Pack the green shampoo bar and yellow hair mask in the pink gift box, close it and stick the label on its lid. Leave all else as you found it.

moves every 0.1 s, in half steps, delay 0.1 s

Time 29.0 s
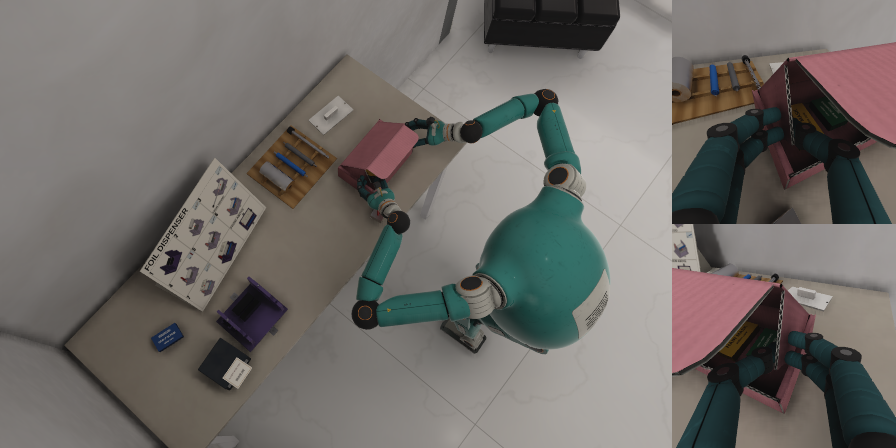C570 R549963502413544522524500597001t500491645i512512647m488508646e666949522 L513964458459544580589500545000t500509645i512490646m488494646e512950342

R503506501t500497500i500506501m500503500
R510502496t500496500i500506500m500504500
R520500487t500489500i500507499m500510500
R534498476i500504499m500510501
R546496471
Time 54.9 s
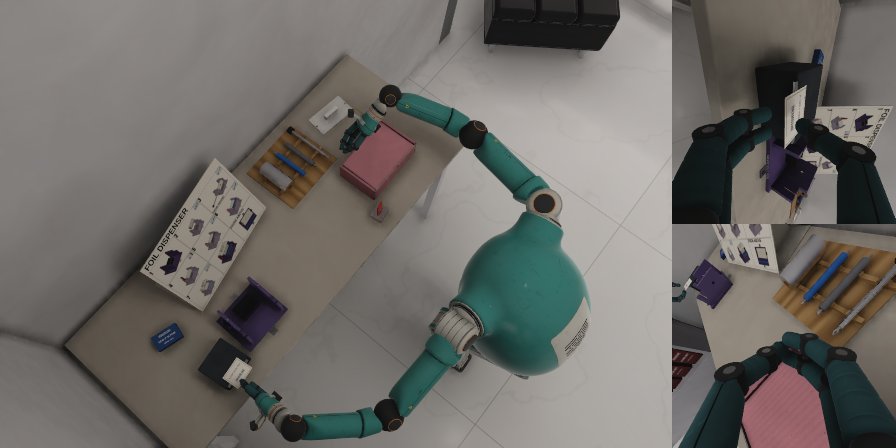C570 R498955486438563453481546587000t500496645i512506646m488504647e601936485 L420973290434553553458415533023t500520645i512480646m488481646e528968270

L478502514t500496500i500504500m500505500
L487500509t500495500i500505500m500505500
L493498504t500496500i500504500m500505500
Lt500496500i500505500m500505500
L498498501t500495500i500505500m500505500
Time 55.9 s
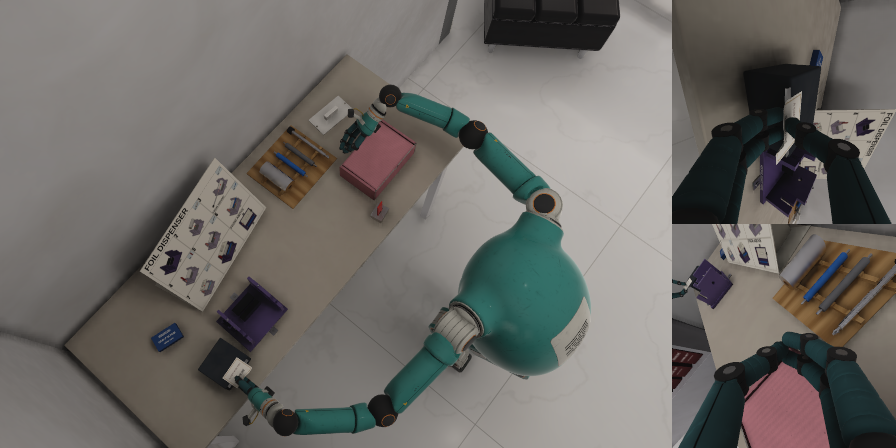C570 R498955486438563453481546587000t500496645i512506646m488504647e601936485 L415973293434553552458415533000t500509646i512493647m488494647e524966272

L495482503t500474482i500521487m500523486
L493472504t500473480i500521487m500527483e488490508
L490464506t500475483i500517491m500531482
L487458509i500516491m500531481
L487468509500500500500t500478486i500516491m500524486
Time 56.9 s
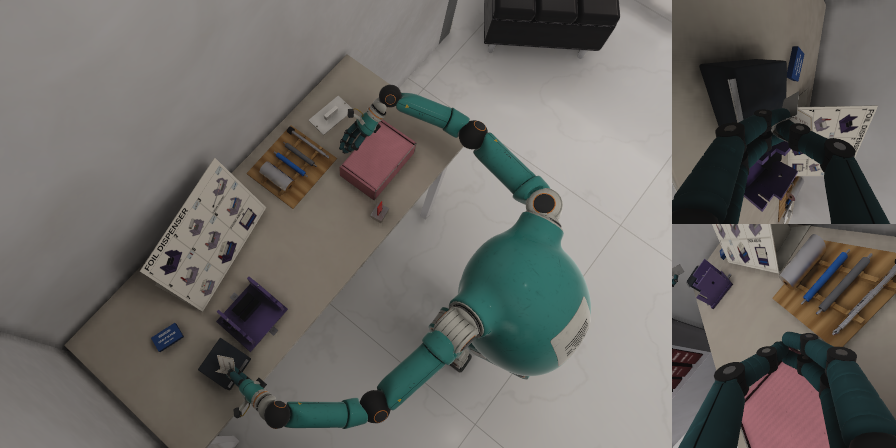C570 R498955486438563453481546587000t500496645i512506646m488504647e601936485 L411958300434552553459415532000t500501642i512498645m488498645e518958275

L552466600509508499500t500484490e509522499
L557470608509508499500t500482489i500516491m500519489e507524503
L561474611510508496500t500480486i500518489m500521487e505520504
L563480609510506496500t500478485i500520488m500523486e503518505
L565480610508506497500
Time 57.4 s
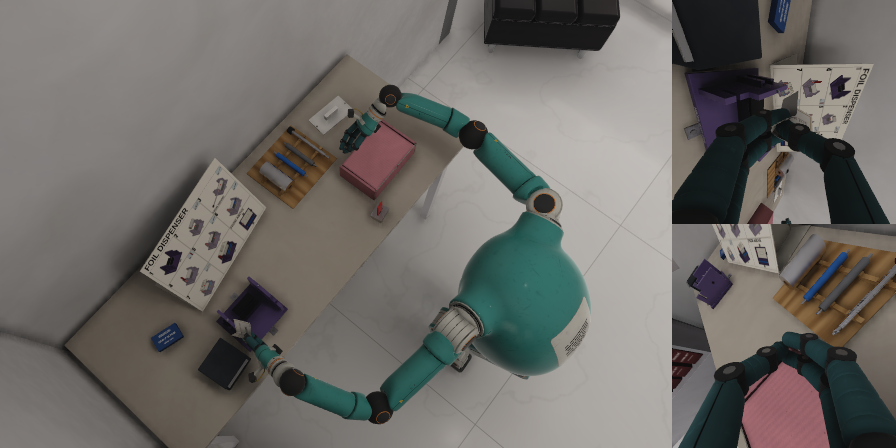C570 R498955486438563453481546587000t500496645i512506646m488504647e601936485 L424949327437549561460413528000t500500641i512498645m488498646e520963274

L565482610506506498500
L564486608505506497500
L567490609505504497500
L569494608505504497500e480494520
L569496608505504497500e474490526
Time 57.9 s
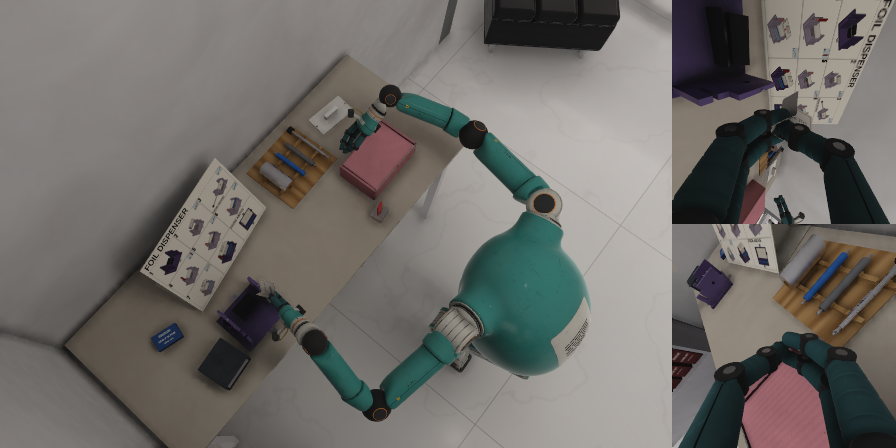C570 R498955486438563453481546587000t500496645i512506646m488504647e601936485 L442945357441547566459412525000t500500641i512498645m488498646e518963276

L568498606502504496500e469480529
L571500607
L571502604501502497500
L572504606502502496500
L572506606501504497500
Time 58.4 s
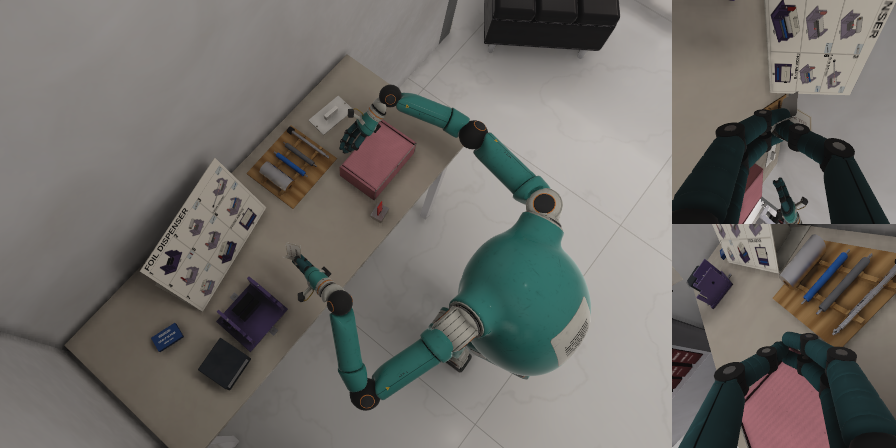C570 R498955486438563453481546587000t500496645i512506646m488504647e601936485 L460945386443547568458413525000t500500641i512498645m488498646e510957285

L571510604498504497500e452490592
R501500502499502498500 L572510606
R510500505495508496500 L572512609498502497500
R522498512490518492500 L572512606496502498500
R538496523481532486500 L573512607496502498500
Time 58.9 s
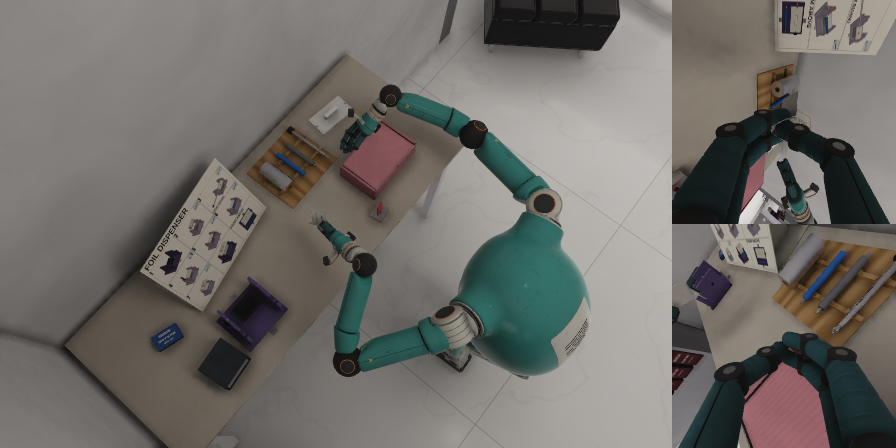C570 R498955486438563454484547587000t500496645i512506646m488504647e602936486 L479947414446549568456414526000t500500641i512498645m488498646e497955311

R550494530477542482500 L572514606496504500500
R556498533472548478500 L572516606494504502500
R559498533469552477500 L572516606493504500500
R559502536469554477500 L571516607493504500500e524486623
R559504536471552476500 L571518607491504501500e524464608
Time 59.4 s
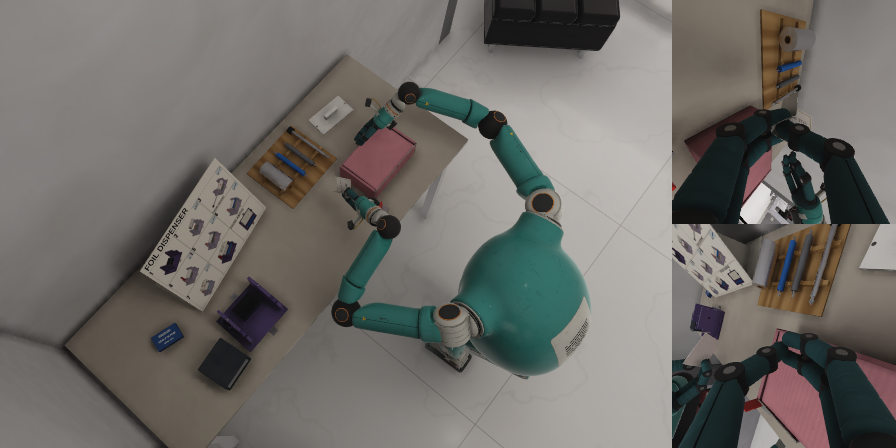C570 R511954494432565465524565572000t500496645i512506646m488504647e620937496 L499951443447553567456416532000t500500641i512498645m488498646e498958348

R560508535469552474500 L571518607490504504500e528444603
R558508534469552477500 L567518605490504504500e537450600
R550512530473546479500 L565520601490506504500e545454592
R538510523479536482500 L559516593490508504500e551464584
R525504513488522489500 L545510571492506503500e546478565
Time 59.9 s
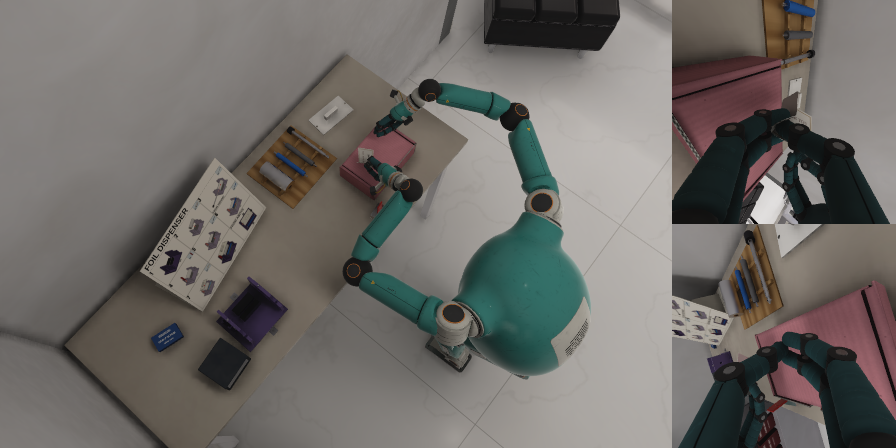C570 R527957503433571478564570532000t500496645i512506646m488504647e636934501 L517956472448557564460418541000t500500641i512498645m488498646e507946377

R513504506494510494500 L530510547494504502500e535492544
L512504523e514492517
Le503496505
R500498500500500500500 L499500498
hold
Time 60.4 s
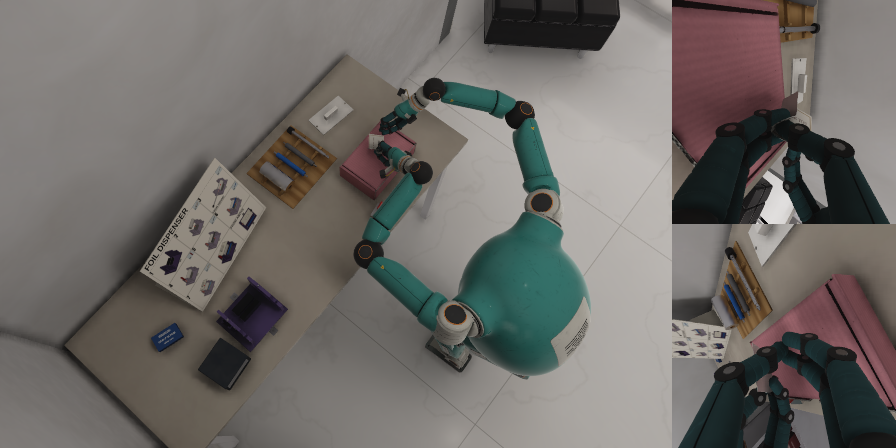C570 R530958505435573481570568521000t500496645i512506646m488504647e639933501 L524958483449559563463419546000t500500641i512498645m488498646e514943387

R500500500 L500500500
hold
hold
hold
hold
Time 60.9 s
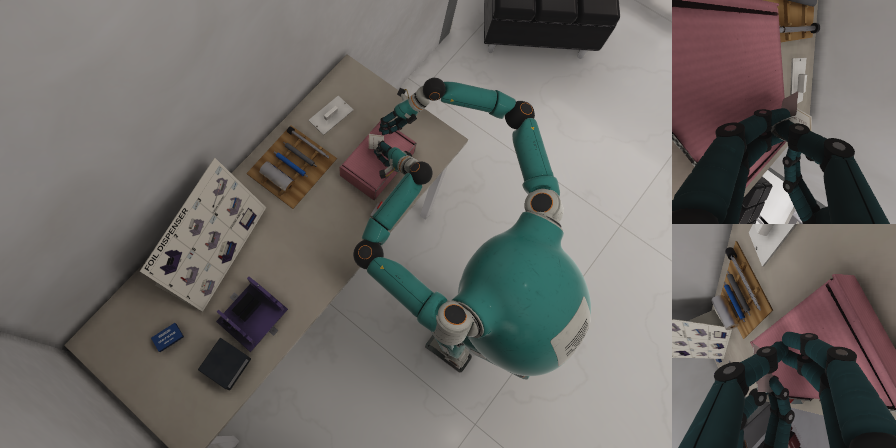C570 R530957505435573481570568520000t500496645i512506646m488504647e639933501 L524958483449559563463419545000t500500641i512498645m488498646e514943387

hold
hold
hold
hold
hold
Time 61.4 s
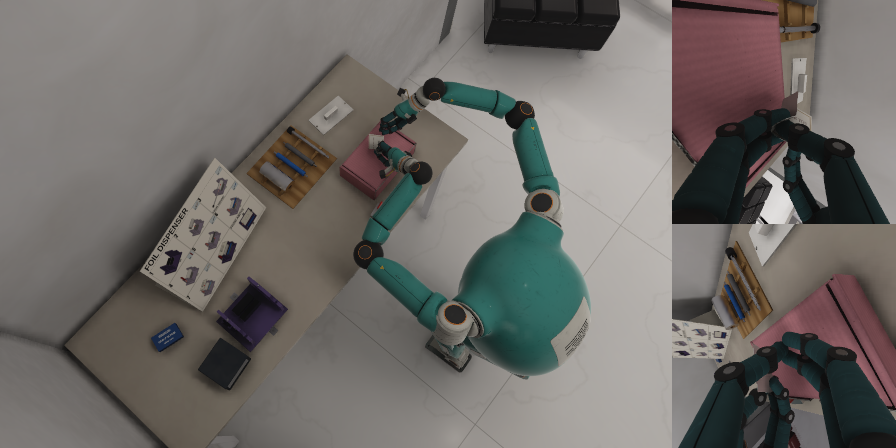C570 R530957505435573481570568521000t500496645i512506646m488504647e639933501 L524958483449559563463419545000t500500641i512498645m488498646e514943387

hold
hold
hold
hold
hold
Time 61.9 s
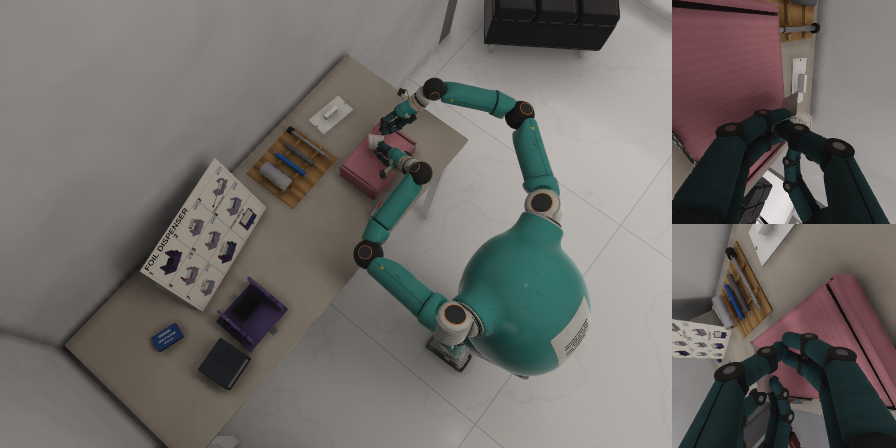C570 R530957505435573481570568521000t500496645i512506646m488504647e639933501 L524958483449559563463419545000t500500641i512498645m488498646e514943387

hold
hold
hold
hold
hold
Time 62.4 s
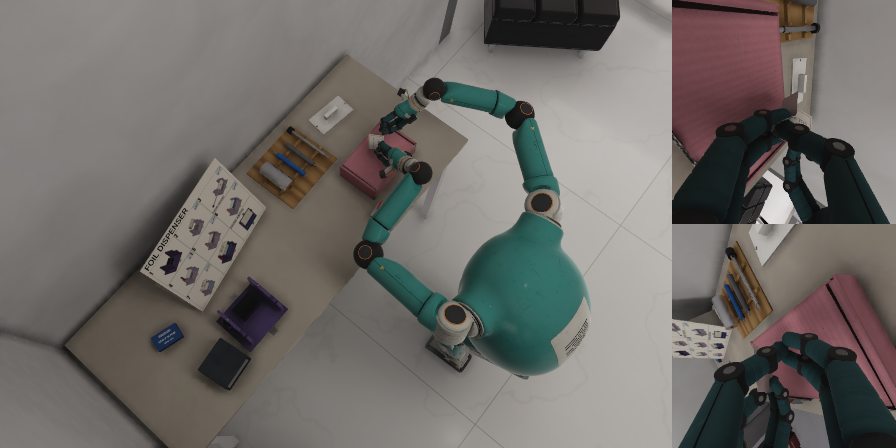C570 R530957505435573481570568521000t500496645i512506646m488504647e639933501 L524958483449559563463419545000t500500641i512498645m488498646e514943387

hold
hold
hold
hold
hold
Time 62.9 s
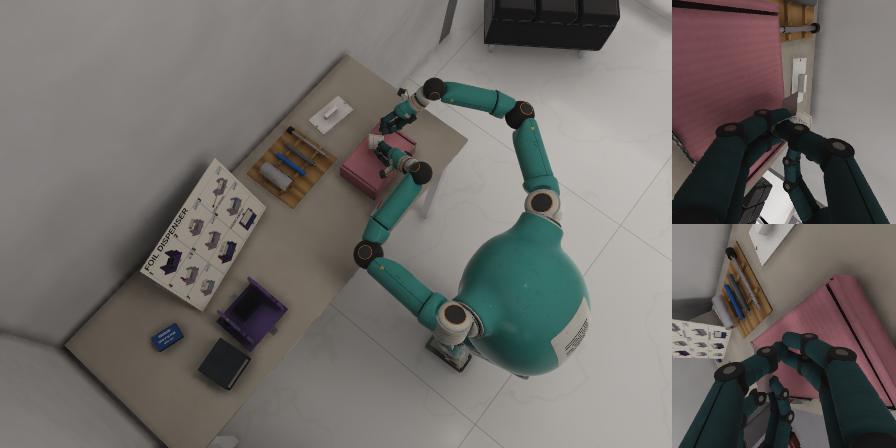C570 R530957505435573481570568521000t500496645i512506646m488504647e639933501 L524958483449559563463419545000t500500641i512498645m488498646e514943387

hold
hold
hold
hold
hold
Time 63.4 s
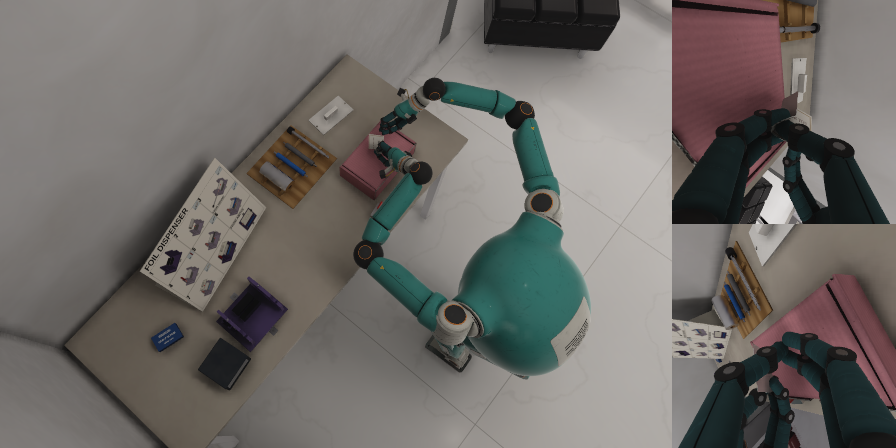C570 R530957505435573481570568521000t500496645i512506646m488504647e639933501 L524958483449559563463419545000t500500641i512498645m488498646e514943387

hold
Lt500480486i500519489m500522487
L500502500t500490493i500510494m500512493
Lt500507501i500495500m500496499
Lt500516504i500487502m500487501
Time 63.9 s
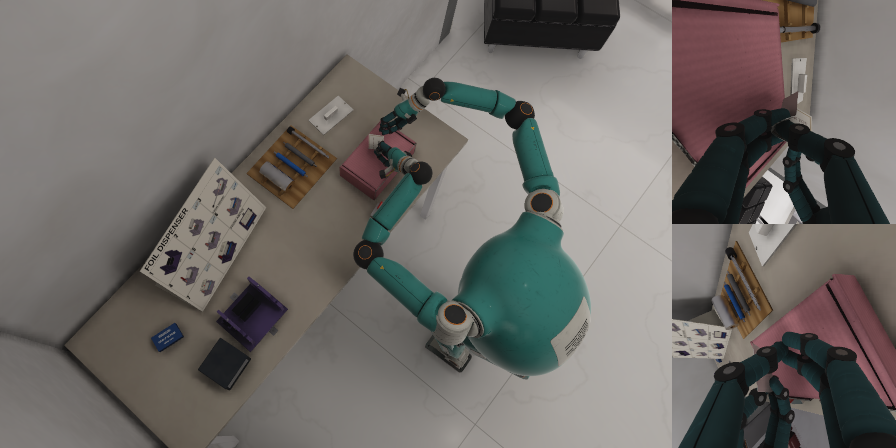C570 R530957505435573481570568521000t500496645i512506646m488504647e639933501 L524958483449559563463419545000t500500641i512498645m488498646e514943386

Lt500518505i500485502m500485501
Lt500515504i500488502m500486502
Lt500505501i500495500m500491500
Li500499500m500494500
Lt500498500i500501500m500497500
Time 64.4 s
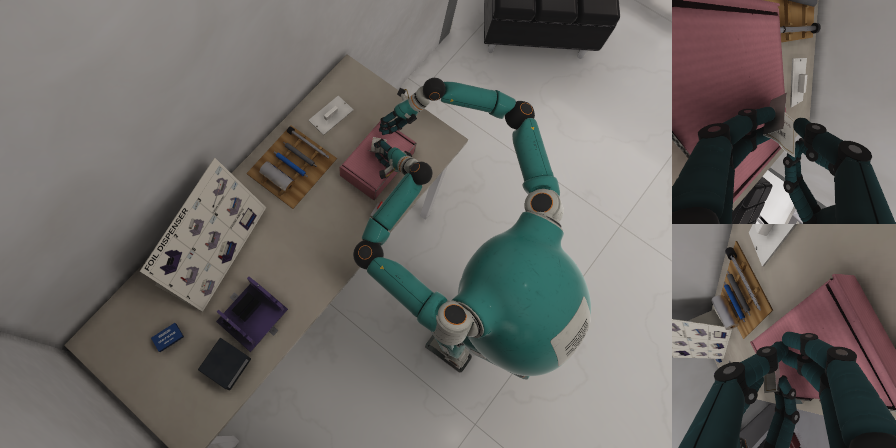C570 R530957505435573481570568521000t500496645i512506646m488504647e639933501 L524958483449559563463419545020t500519646i512483647m488481646e514943386

L500502500m500499500
L500506500t500499500i500501500m500501500
L500510500m500502501
L502512499m500503501
L503516498m500504500
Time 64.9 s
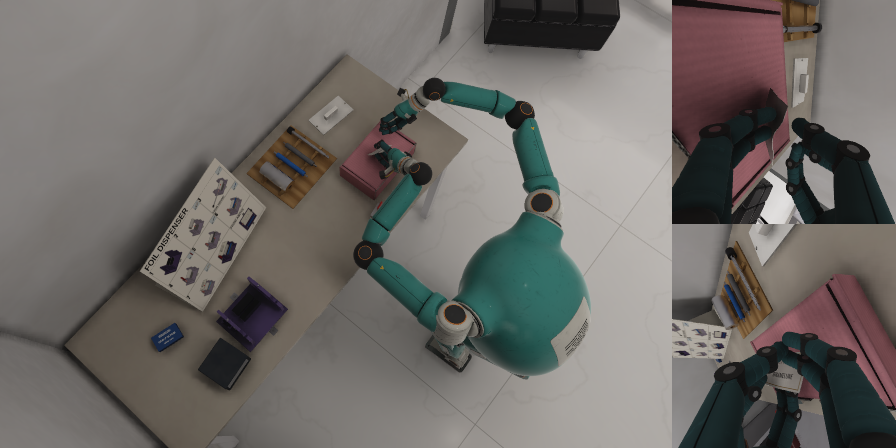C570 R530957505435573481570568521000t500496645i512506646m488504647e639933501 L524960483449559563463419546018t500517646i512484647m488480647e514944386

L504520495
L504522495m500503500e498504497
L504520495m500502500e495494496
L505514497m500502500e496492498
L503510498e497492499
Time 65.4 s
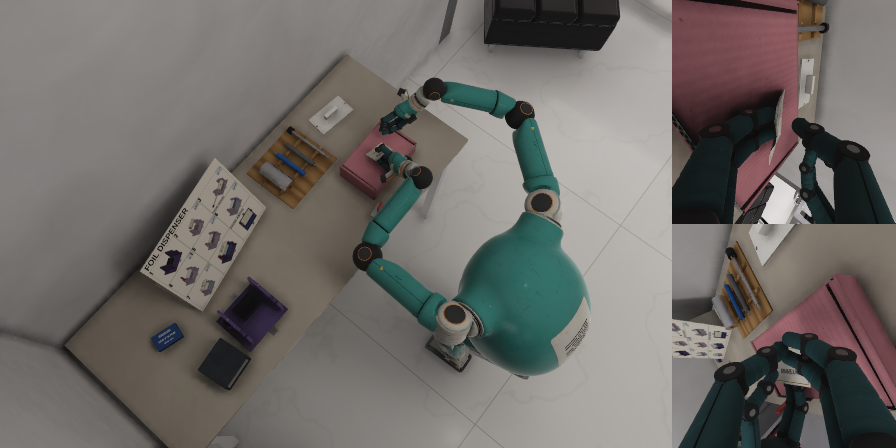C570 R530958505435573481570568520000t500496645i512506646m488504647e639933501 L525965482449559563463419545016t500517646i512484647m488484647e514945385

L502504499m500501499
hold
L500500500
Lm500499500
hold
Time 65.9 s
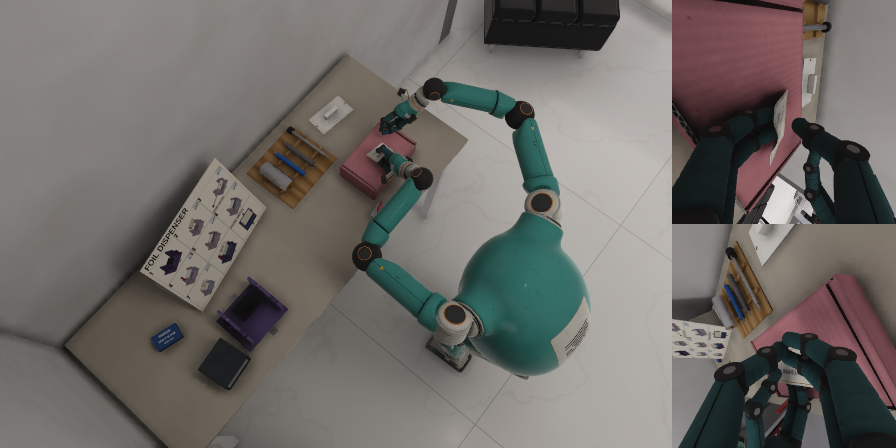C570 R530957505435573481570568521000t500496645i512506646m488504647e639933501 L526966482449559563463419545015t500517646i512484647m488486646e513944385

Lm500498500
hold
hold
Lm500499501
hold
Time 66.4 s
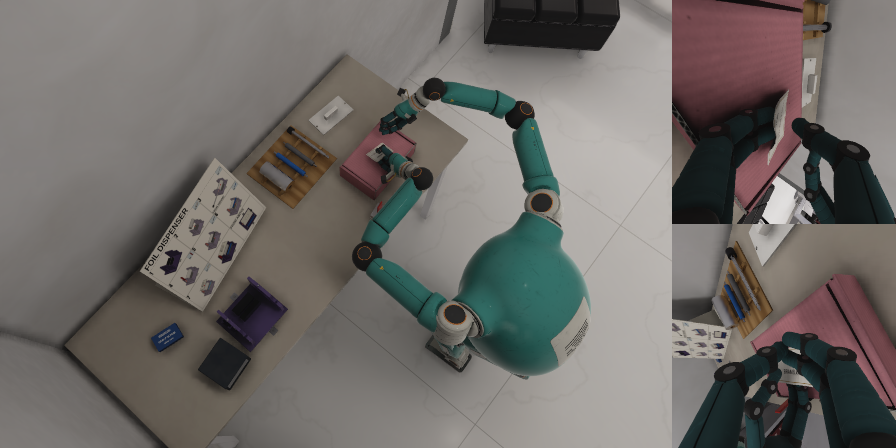C570 R530957505435573481570568521000t500496645i512506646m488504647e639933501 L526966482449559563463419545016t500517646i512484647m488484646e513944385

hold
Lm500501500
hold
hold
hold
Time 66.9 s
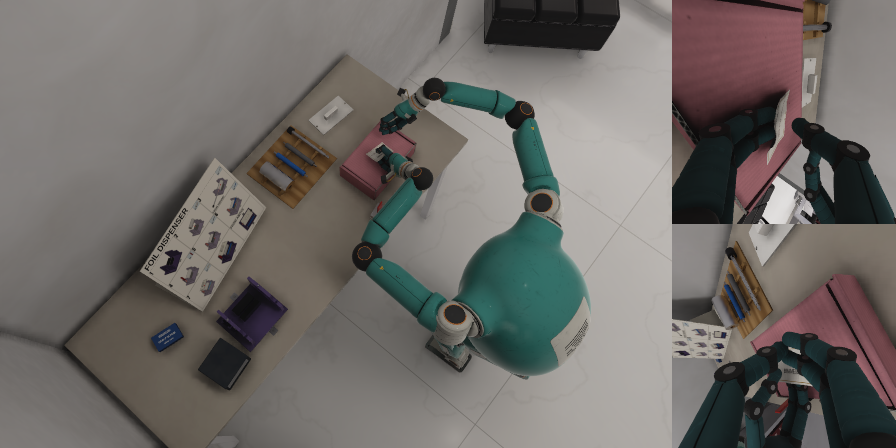C570 R530957505435573481570568521000t500496645i512506646m488504647e639933501 L526966482449559563463419545016t500517646i512484647m488484647e513944385

hold
R488502493 L500500500500496500500
R476504485 L503500501500490500500
R462508474 L504500502500484500500e517484520
R457514466 L504500502500482500500e521472525
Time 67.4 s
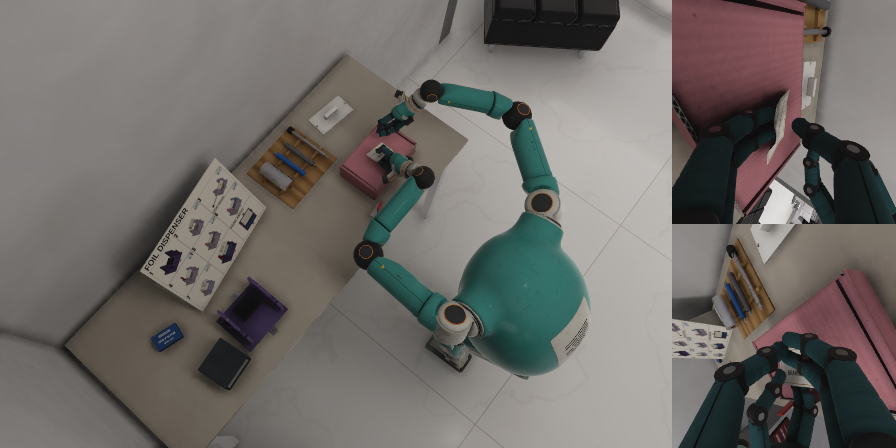C570 R527958503435573481570568520000t500496645i512506646m488504647e637933501 L526966482446559560461419544016t500517646i512484647m488484647e514944386

R464522466 L501500502500486500500e515470519
R476530470 L503502501498490501500m500501499
R488532474
R497530481
R501526487
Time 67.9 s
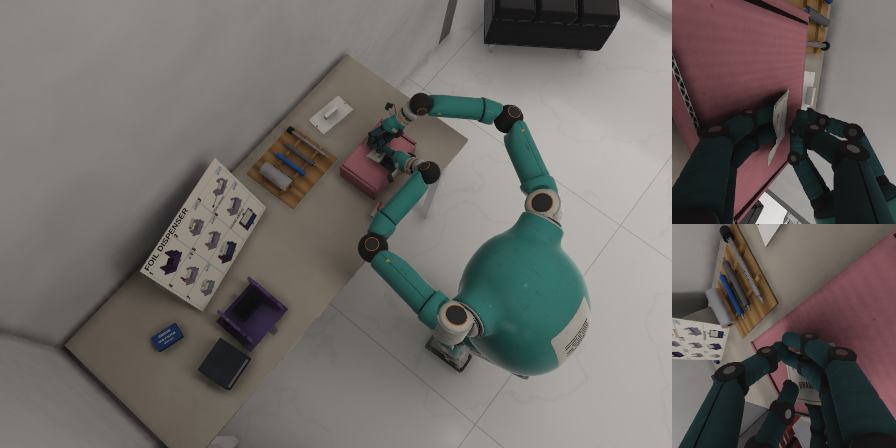C570 R520965495435573481570568520000t500496645i512506646m488504647e630936499 L527966482440559554457419540016t500517646i512484647m488485646e518939391

R502522492
R501516494
R501514494 Lm500499501
hold
hold
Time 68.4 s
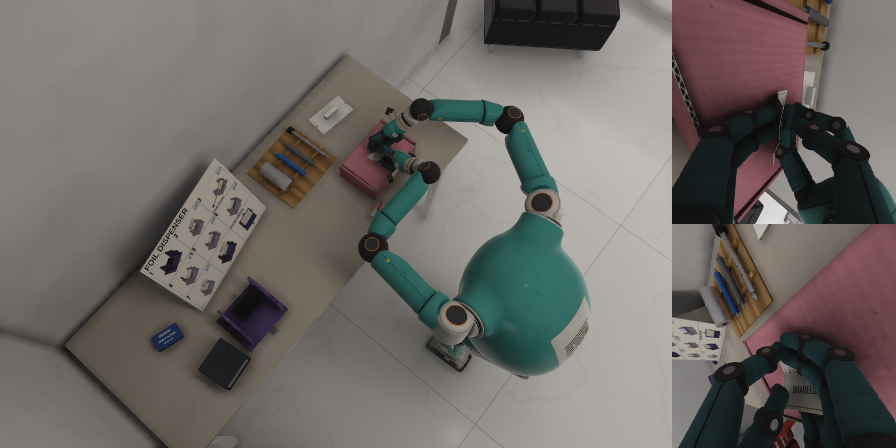C570 R520968493434573482570568521000t500495645i512504645m488503647e631938500 L527966482440559554457419540016t500517646i512484647m488484646e518939391

hold
hold
hold
hold
Le496486498
hold
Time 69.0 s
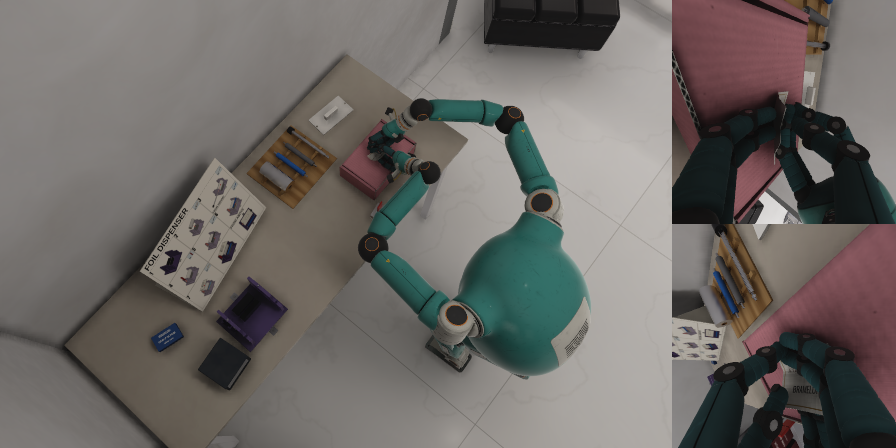C570 R520968493434573482570568521000t500495645i512504645m488503647e631938500 L527966482440559554457419540016t500517646i512484647m488484647e518939391

R498512497 L500500500e496482498
L501502497e500482500
L502500496e500488500
L504502495
L506504491m500500499
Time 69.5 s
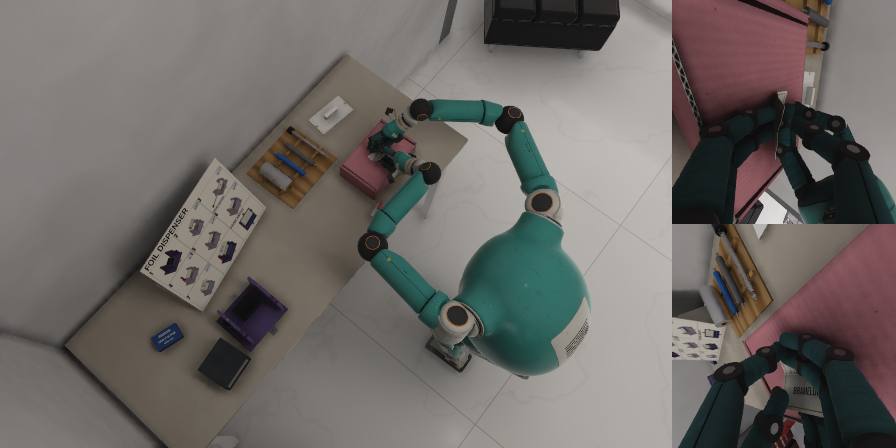C570 R520968493434573482570568521000t500495645i512503645m488503647e631938499 L527966482440558555457419540016t500517646i512484647m488484647e517934390

R499512498 L509500487
L514498484
L515498483
L512498485m500501500e495492496
L507500488e495486496
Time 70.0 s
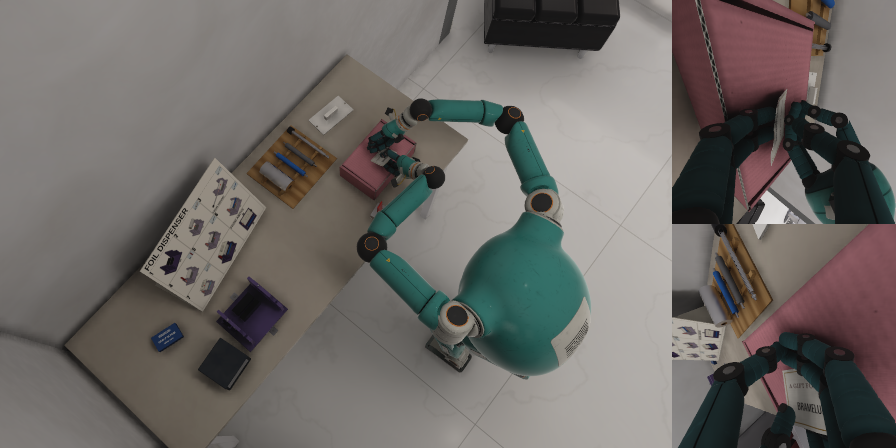C570 R520968493434573482570568521000t500495645i512503645m488503647e631938500 L530966478440558555457419540016t500517646i512484647m488484646e517935390

Le500488500
hold
hold
L500502500
hold
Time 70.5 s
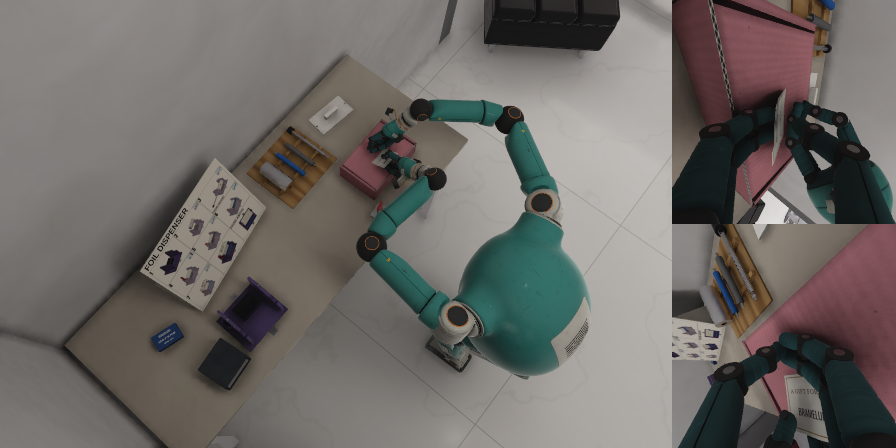C570 R520968493434573482570568521000t500495645i512503645m488503647e631938500 L531965477440558555457419540016t500517646i512484647m488484646e516933389

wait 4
Rt500502499i500503501
hold
hold
R498506501
R499498506 Lm500499501
R499482513 L498498501500502500500
R500466519 L499494498500506500500
R500458519t500503499m500498499 L499488498500512500500
